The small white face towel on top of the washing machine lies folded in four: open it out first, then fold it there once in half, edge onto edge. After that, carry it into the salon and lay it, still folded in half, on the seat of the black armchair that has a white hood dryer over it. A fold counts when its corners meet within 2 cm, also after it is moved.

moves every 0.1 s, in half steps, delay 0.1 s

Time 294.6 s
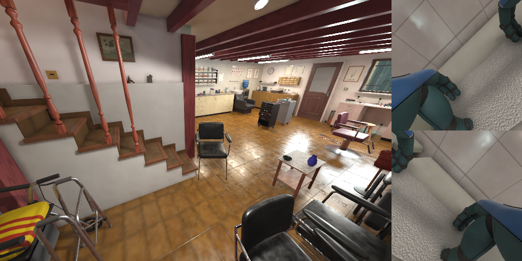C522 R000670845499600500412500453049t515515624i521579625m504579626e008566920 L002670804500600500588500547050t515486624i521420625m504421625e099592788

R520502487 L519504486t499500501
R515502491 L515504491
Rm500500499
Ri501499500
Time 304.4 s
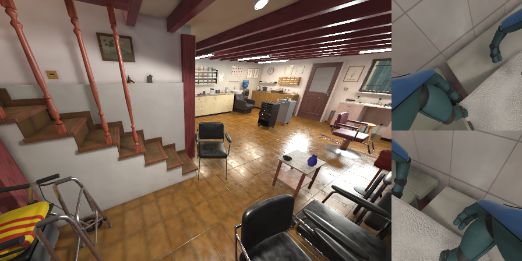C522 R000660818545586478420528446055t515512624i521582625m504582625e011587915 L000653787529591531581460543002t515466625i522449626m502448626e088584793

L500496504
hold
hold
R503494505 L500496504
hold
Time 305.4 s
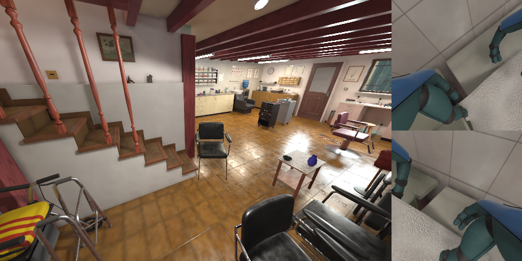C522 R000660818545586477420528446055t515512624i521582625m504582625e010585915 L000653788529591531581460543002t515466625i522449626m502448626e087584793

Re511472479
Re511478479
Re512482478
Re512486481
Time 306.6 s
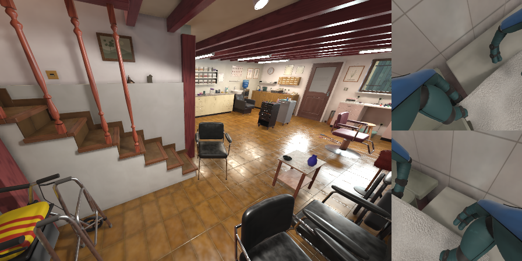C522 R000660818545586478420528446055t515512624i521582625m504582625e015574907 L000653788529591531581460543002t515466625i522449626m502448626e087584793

R501500502t500497500i500502500m500502500
R501508497501502497500
R503520493502504496500t500495500i500504500m500504500
R506526491502504496500t500497500
R513526494502504496500
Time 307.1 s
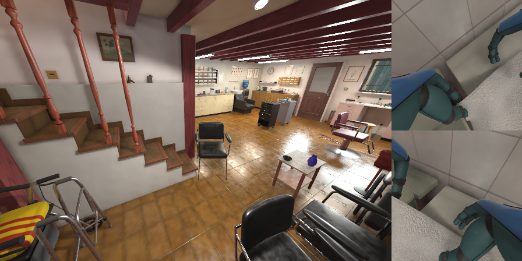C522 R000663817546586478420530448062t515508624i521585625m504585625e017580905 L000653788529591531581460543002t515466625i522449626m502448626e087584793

R516520499i500501500e507530496
R519514505m500501500e499514506
R523506511501502502500e493490507
R527500517504504502500e493472507
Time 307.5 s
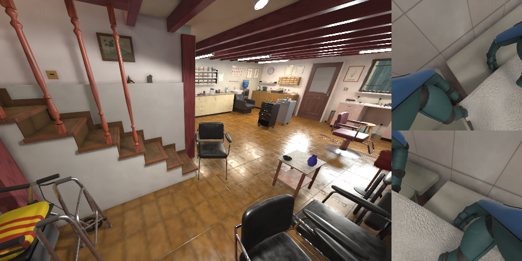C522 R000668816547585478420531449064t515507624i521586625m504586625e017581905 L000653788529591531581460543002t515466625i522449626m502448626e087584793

R524496523507504500500
R516496526510502501500t500502500i500499500m500499500
R500496531514500503500t500506500i500496500m500498500
R489496535517498504500t501512500i500493500m500496500e496500505 Le495504503
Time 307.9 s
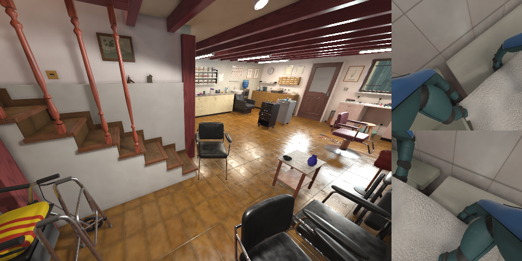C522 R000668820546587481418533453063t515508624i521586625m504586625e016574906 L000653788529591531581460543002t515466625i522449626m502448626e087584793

R479496539519498505500t501520498i500487499m500493499e492512510
R476496541519498505500t501519497i500487499m500492499e491516508
R475496539519496505500t499494500i500502500m500498500e495518508
R476496538519494505500t499490502i500504501m500499501e496522505
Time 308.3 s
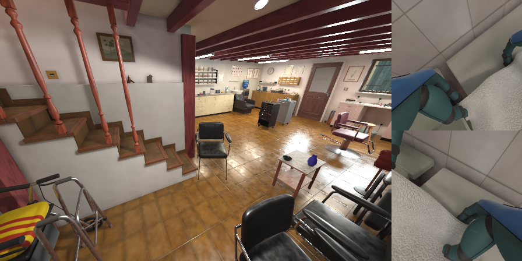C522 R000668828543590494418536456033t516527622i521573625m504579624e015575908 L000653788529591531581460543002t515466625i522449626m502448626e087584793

R480494533517492504500t499489502e494512506
R486492530513494506500t500499500i500499500m500501500e496508505
R492492521508496505500t501508499i500495499m500499499e499500506
R495490515505498504500t500503500i500499500m500499500
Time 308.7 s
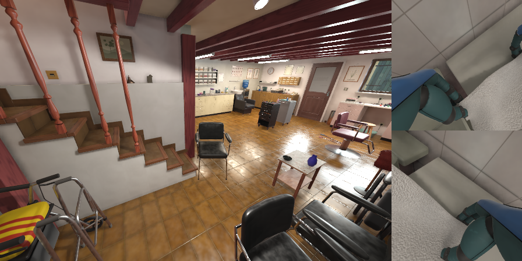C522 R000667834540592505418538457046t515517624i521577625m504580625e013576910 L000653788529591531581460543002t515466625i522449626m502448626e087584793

Rt500506499i500497500m500497500
Rt500497500i500501500
Rm500498500
R502496503i500501500
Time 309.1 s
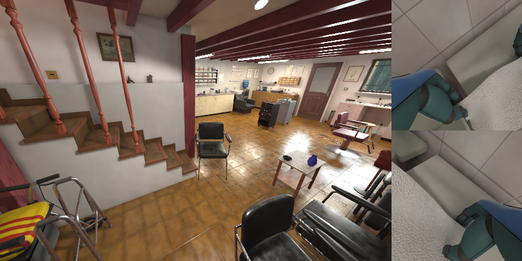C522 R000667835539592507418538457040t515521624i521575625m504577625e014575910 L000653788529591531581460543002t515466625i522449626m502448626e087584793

hold
hold
hold
R500492504504498500500t500504500i500495500m500495500
R500488507510496496500
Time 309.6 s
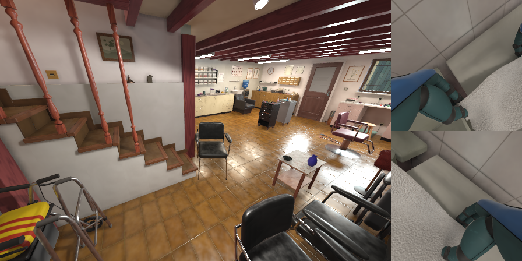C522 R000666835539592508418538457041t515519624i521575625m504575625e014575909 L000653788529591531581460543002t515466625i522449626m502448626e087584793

R501486509512494497500t500504500i500495500
R501486509511496498500t500504500i500495500m500496500
R502488508509496499500i500495500m500496500
R501488506506498499500t500503500i500495500m500496500
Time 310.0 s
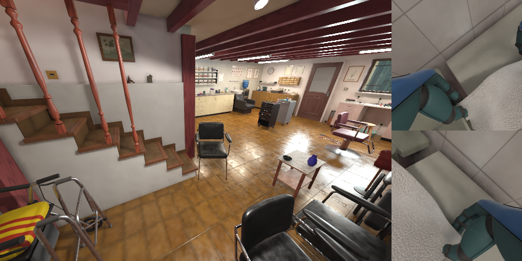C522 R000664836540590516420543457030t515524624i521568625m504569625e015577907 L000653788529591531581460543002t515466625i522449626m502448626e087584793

R503492505506498499500t500503500i500495500m500496500
R502492503504498500500t500503500i500495500m500496500
R501494502504498502500t500504500i500495500m500496500
R499492503504498502500t500504500i500495500m500496500
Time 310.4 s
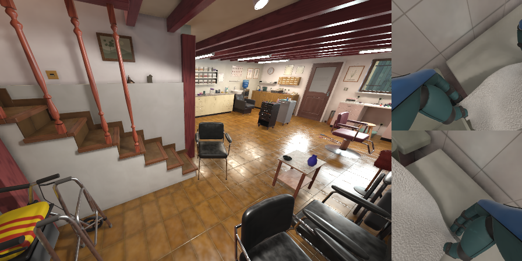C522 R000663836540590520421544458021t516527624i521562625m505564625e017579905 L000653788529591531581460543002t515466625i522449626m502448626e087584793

R499494503t499504500i500495500m500496500
R501496502t499504500i500495500m500496500
Rt500504500i500495500m500495500
Rt500504500i500494500m500495500
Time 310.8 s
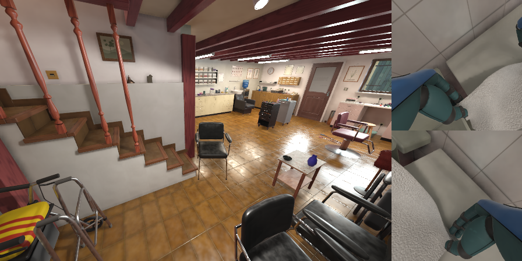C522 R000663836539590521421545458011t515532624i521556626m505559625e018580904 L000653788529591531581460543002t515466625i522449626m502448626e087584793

R500496504t500504500i500494500m500495500
Rt500504500i500494499m500495500
Rt500505500i500493498m500495500
Rt500505500m500495500
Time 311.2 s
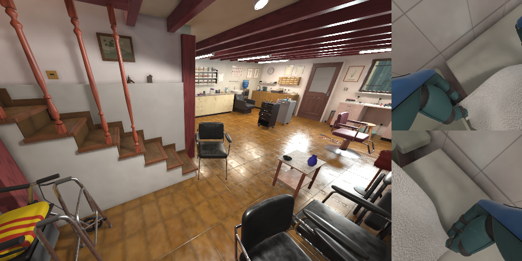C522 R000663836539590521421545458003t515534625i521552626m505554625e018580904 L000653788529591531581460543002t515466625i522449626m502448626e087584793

Rt500507500m500495500
Rt500502499i499498499m500495499
Rt501510497i499494498m500497498
Rt502523491i498485494m500494496
Rt504534485i497478490m500491495
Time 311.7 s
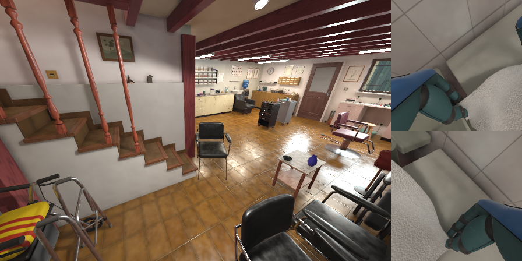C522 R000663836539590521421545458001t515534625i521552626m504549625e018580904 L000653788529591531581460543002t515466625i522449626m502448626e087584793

Rt505537482i497476488m501490494
Rt505537483
hold
Rm498492496
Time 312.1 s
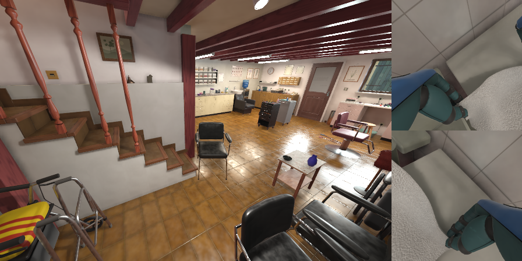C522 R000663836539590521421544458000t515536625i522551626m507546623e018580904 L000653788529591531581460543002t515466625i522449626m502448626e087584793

hold
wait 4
R506496506499500503500t504530486i497478489m498496497
R510498505t502515494i498492496m497505500
R511496507t501495499i500510500m499517503
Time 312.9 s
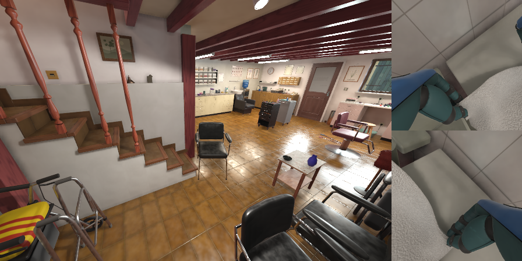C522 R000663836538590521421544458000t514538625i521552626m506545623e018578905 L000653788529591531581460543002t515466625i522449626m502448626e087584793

R512500509t501486501i500515499m500518503e494500509
R510502508t502484501i500516499m499515502e494508509
R510510508t501489501i500512499m499513501e498512504
R510514505t500497500i500504500m499507500
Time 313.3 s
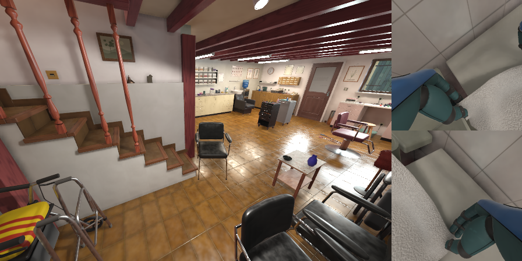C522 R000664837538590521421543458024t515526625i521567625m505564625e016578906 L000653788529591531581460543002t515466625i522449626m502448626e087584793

R509514504m500503500
R509514504i500498501
R507512503i500498500
R505508504i500499500
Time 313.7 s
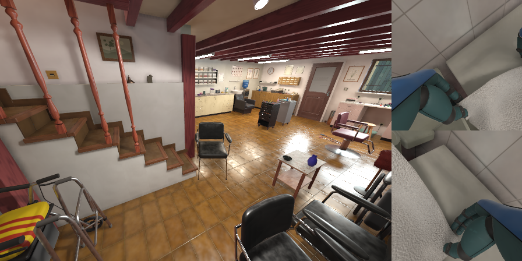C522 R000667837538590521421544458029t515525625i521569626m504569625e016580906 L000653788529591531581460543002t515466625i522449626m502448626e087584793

R503504505
hold
hold
R502496503
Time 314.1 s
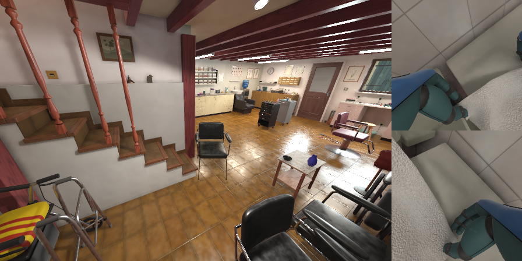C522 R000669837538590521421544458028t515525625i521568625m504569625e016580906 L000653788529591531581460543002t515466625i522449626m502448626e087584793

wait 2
R499496494489510497500t500498500i500502500m500502500
R494494483480522494500t500496500i500504500m500504500
R494494471471530492500i500504500
R501494460472532493500t500496500i500504500m500504500
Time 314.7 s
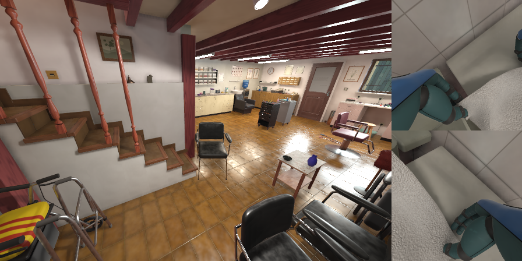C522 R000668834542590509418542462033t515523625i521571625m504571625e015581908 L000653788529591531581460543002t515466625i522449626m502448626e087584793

R508494455474532495500t500496500i500504500m500503500
R514494458476530496500t500496500i500504500m500504500
R521494473485522498500t500496500i500503500
R526496489495514496500m500502500
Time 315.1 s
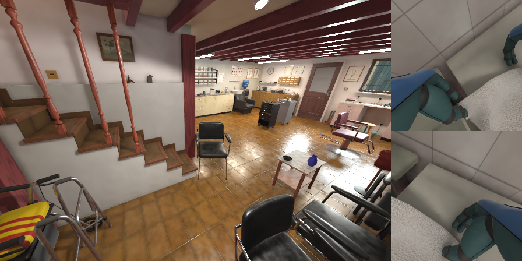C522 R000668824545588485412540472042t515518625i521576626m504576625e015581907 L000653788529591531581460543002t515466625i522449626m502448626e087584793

R530496503504510495500m500501500
R530496514507506493500e503486493
R526494524512500493500e502486496
R519494531515496493500t500501500i500499500m500499500
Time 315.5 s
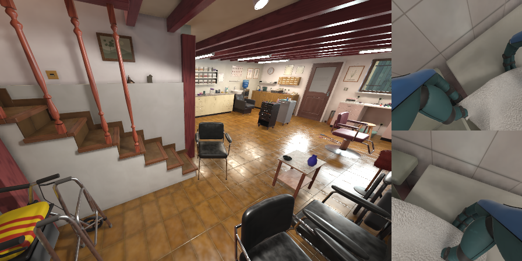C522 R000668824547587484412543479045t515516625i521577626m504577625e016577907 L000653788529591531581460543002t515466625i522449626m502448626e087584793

R510496531515494493500
R503498531515494493500
R499500522
R500498512503498498500
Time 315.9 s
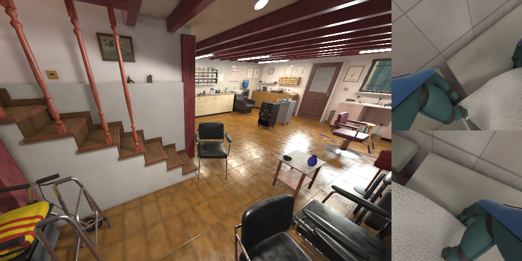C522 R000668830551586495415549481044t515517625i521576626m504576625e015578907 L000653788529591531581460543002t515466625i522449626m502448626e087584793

R503496505502498499500
hold
hold
hold
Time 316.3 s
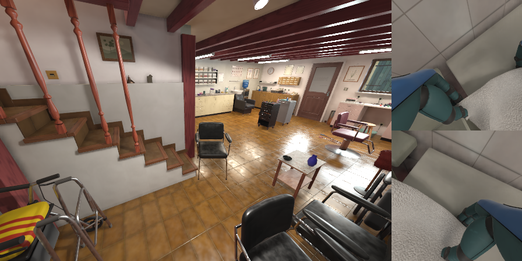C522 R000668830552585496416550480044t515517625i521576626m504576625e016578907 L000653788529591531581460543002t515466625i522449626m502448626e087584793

R498498508501500502500t501504500i500498500m500499500
R496500512502498503500t501509498i500495499m500497499
R495500515504498502500t500502500i500498500m500499500
R497498514503498501500t500506499i500495500m500497500
R497498511503498501500t500502500m500496500
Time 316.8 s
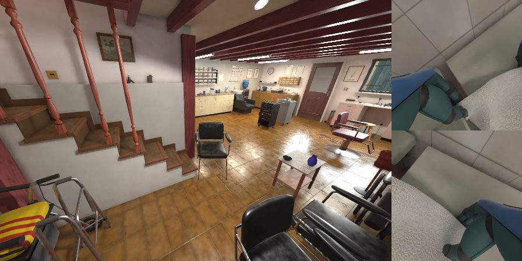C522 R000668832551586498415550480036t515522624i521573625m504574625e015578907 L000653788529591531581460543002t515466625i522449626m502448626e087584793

R497500507503498501500t500503500i500495500m500495500
R496500505503498501500t500502500i500496500m500495500
R498500504t500503500i500495500m500496500
R498500504i500495500m500495500
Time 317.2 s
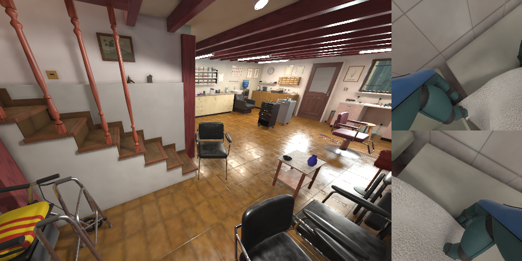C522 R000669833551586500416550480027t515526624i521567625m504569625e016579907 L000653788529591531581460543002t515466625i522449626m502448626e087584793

R497500502t500503500i500495500m500495500
R497498502t500503500i500496500m500496500
R497498502t500503500i500495500m500495500
R495498503t499498500i500495500m500495500
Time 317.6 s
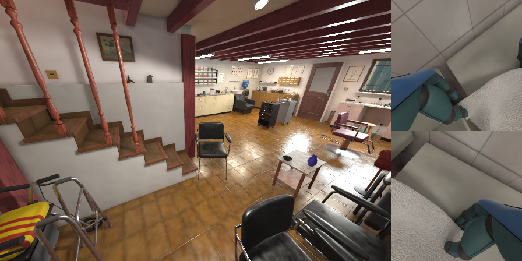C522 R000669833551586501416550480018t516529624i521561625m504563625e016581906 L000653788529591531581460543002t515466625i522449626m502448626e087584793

R495498503i500495500m500495500
R495498503i500494500m500495500
R497500502i500494500m500495500
Ri500494499m500495500
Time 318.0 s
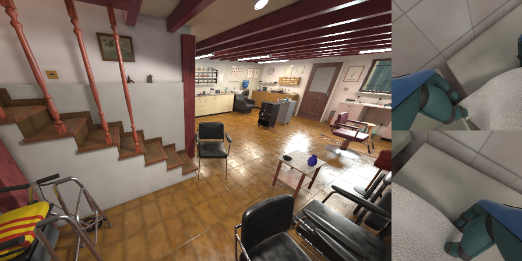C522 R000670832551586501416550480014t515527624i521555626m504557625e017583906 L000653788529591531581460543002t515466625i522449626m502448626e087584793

R501496502i500494499m500495500
Ri500495499m500495500
R500496504i500496499m500495500
Rm500495500
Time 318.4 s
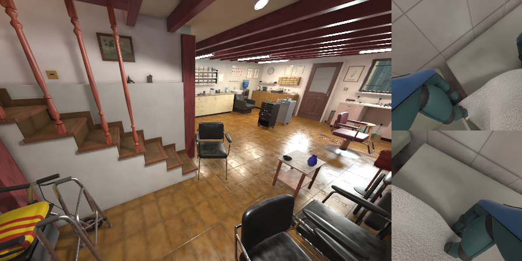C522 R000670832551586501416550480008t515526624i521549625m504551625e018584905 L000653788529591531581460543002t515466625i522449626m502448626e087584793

Rt501508499i499498499m500499499
Rt501515497i499494498m500497498
Rt502522494i498489495m500495496
hold
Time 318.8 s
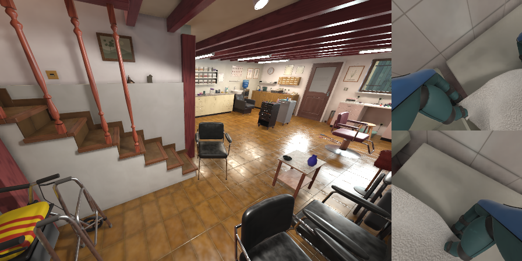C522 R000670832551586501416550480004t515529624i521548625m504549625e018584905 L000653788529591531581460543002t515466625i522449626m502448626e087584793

Rt502520494i499488494m501494497
hold
hold
hold
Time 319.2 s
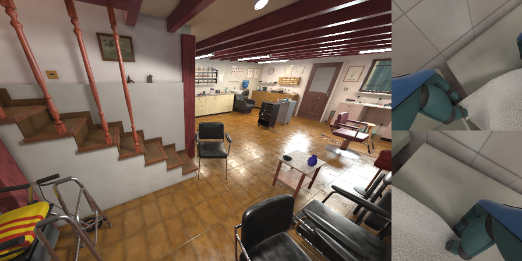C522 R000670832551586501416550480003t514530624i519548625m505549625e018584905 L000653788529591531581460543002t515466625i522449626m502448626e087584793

hold
R500476507502494503500 L503488505498500501500
R496452509501488506500 L504480510496502500500
R491424512502482511500 L505468511492504498500
R491410515503476512500 L505460516489504497500
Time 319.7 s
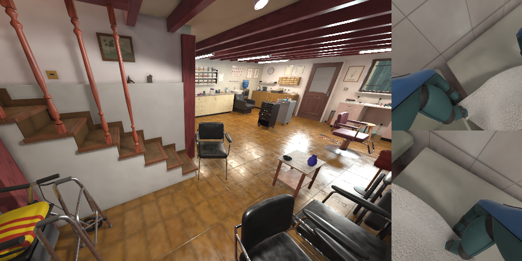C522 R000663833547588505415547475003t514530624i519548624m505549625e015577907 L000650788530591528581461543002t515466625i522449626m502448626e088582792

R488398519504476514500i500487495e491418515 L504450518487504498500
R489398521503478512500m500494497e496418517 L505446520490504499500
R493398523502482511500t502520494 L506436525491502501500
R497400525502484511500t500521494i494490495m500493497 L505428527494502501500
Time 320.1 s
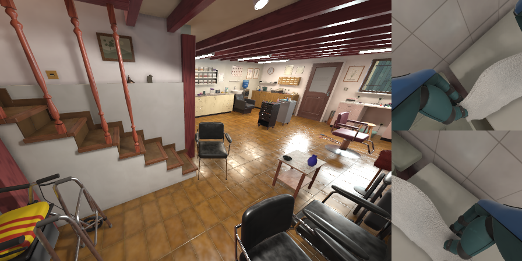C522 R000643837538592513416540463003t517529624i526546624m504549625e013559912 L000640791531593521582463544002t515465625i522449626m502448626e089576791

R497402530501488509500 L504420533494502501500
R498402534500490507500i495489495e501430539 L502416538496502500500e499456506
R496404543499492506500t502521493i499486494m501493497e500434542 L500414542496500500500
R496408547e502438546 L499412548
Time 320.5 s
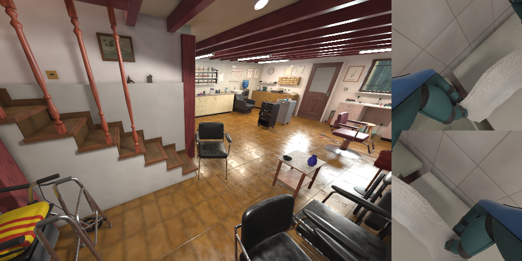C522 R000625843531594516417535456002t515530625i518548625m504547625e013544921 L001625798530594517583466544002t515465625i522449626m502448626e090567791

R495410550501498502500 L498412550
R495412553t501522493 L498412553
R496414554i497488494 L496416554
R496418554 L495418553
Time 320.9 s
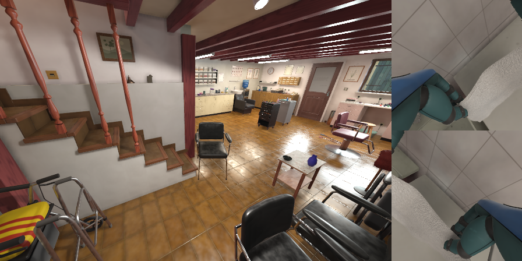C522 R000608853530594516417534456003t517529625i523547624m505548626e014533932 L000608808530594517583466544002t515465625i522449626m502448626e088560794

R497430544e508468540 L495430545
R498448534 L498446534
R500472519i495490495 L500472519
hold
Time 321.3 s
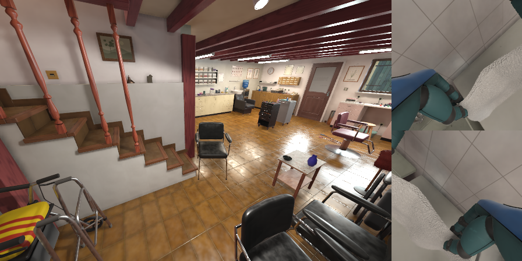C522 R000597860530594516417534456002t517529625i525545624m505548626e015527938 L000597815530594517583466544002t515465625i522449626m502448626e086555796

Ri495491496
L502498499
hold
Ri496489495
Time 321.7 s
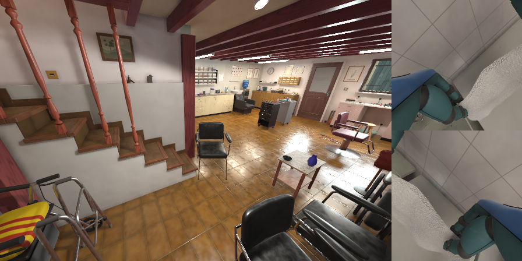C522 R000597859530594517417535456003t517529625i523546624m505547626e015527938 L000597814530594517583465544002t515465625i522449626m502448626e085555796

Rm500493496
L504496502
hold
hold
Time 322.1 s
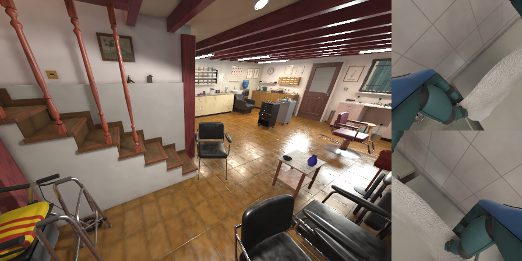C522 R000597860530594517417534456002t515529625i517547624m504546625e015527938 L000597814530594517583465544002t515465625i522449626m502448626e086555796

hold
hold
hold
hold
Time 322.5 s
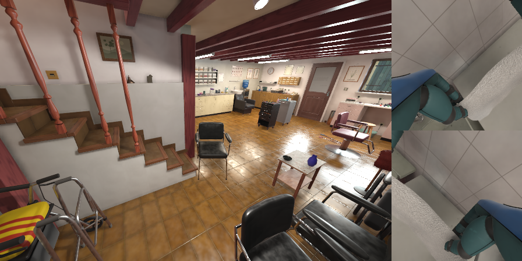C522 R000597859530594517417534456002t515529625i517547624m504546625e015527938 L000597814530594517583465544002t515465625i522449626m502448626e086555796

hold
hold
hold
hold
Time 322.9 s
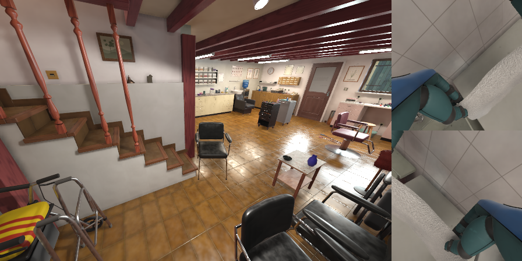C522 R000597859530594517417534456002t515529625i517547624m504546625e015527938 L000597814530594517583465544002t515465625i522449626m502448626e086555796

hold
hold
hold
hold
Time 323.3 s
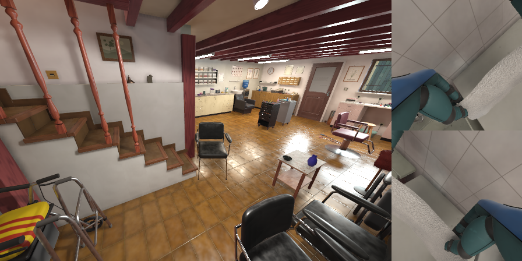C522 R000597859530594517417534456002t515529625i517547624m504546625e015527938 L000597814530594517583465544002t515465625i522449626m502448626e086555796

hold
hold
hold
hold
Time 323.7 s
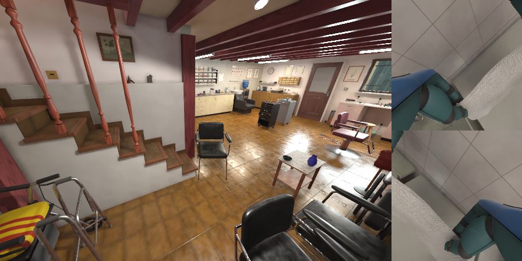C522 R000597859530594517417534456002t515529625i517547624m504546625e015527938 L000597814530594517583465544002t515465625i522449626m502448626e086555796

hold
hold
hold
Le502490503
L501496502498502501500e501470509
